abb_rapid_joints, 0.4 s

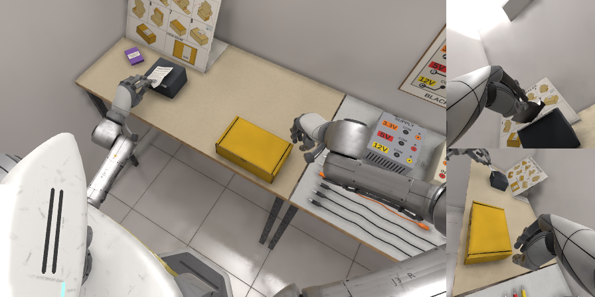R joints 96 64 -120 118 44 -15 53, 611 -141 971, 4 3 -100, 58 81 4, 12, tips 16 37 134, 24 64 136, 6 65 135, -11 65 131. L joints -10 9 9 101 -10 17 22, 576 426 915, 95 7 -31, -31 -2 -95, 0, tips 18 -45 134, 25 -59 136, 6 -55 135, -11 -43 69. Torso joints 755. Base. Camera 122 -209 1751, 40 28 -88, 55 -84 -2
T_ROB_R: MoveAbsJ [95.7,63.6,-119.8,118.0,44.5,-14.7,52.8], vmax, fine, tool0;
T_ROB_R: g_MoveTo 11.7;
T_ROB_R: Set_thumb [16.2,36.5,134.4];
T_ROB_R: Set_index [24.4,64.3,135.8];
T_ROB_R: Set_middle [6.1,64.5,135.4];
T_ROB_R: Set_ring [-11.2,65.1,131.3];
T_ROB_L: MoveAbsJ [-9.9,8.6,9.3,101.4,-10.1,17.0,21.5], vmax, fine, tool0;
T_ROB_L: g_MoveTo 0.0;
T_ROB_L: Set_thumb [17.6,-44.7,134.4];
T_ROB_L: Set_index [25.5,-58.8,135.5];
T_ROB_L: Set_middle [6.4,-54.7,135.1];
T_ROB_L: Set_ring [-10.8,-43.4,69.0];
Set_torso [755.3];
Set_base [0.0,0.0,0.0];

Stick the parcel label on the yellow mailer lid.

T_ROB_R: MoveAbsJ [95.8,63.5,-119.9,117.9,44.6,-14.5,52.8], vmax, fine, tool0;
T_ROB_R: g_MoveTo 12.1;
T_ROB_R: Set_thumb [16.6,36.2,134.5];
T_ROB_R: Set_index [24.4,64.5,135.9];
T_ROB_R: Set_middle [6.1,64.8,135.6];
T_ROB_L: MoveAbsJ [-13.9,9.6,9.0,110.0,-11.0,12.3,24.0], vmax, fine, tool0;
T_ROB_L: Set_thumb [19.0,-61.9,127.6];
T_ROB_L: Set_index [23.7,-49.8,131.9];
T_ROB_L: Set_middle [5.8,-48.2,131.9];
T_ROB_L: Set_ring [-10.8,-43.4,65.1];
Set_base [0.0,-0.1,0.0];
